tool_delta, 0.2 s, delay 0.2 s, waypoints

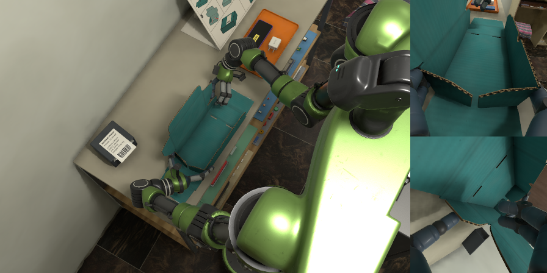R -32 1477 708, -32 61 -72, 39 -61 -69, 52, tips 0 -35 132, 12 34 134, -12 34 134. L -116 1486 487, 43 41 81, 88 1 -47, 126, tips 0 76 141, 12 -72 144, -12 -72 144. Base. Camera 2325, -4 93 36, 100 5 0

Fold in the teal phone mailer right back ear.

R513525515504498504499t500500499i500500500m500500500 L497502500500499499489t500466507i500525506m500551503 B500501500
